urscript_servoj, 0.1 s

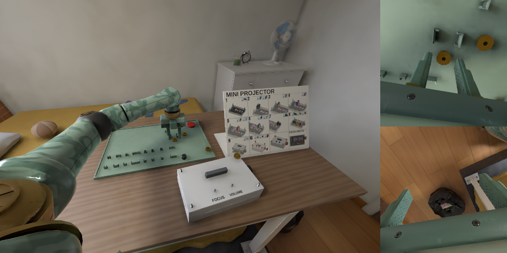R joints 65 85 -35 115 146 -137 47, 402 -442 981, 0 0 -100, -56 83 0, 110. L joints 80 54 -65 72 113 -113 -84, 577 428 838, -1 0 -100, 69 -72 0, 38. Torso joints 233. Base. Head 36 35. Camera 184 51 1283, 66 47 -58, 58 -81 0
servoj([1.1369, 1.4845, -0.6149, 2.0097, 2.5531, -2.3829, 0.8172]) # right
rq_move(0) # right
servoj([1.3974, 0.9410, -1.1315, 1.2653, 1.9705, -1.9719, -1.4590]) # left
rq_move(168) # left
set_torso([0.233])
set_base([0.000, 0.000, 0.0000])
set_head([0.6196, 0.6173])

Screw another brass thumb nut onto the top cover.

servoj([1.3662, 0.9347, -1.1271, 1.2582, 1.9358, -1.9300, -1.4835]) # left
set_base([0.000, 0.000, -0.0001])
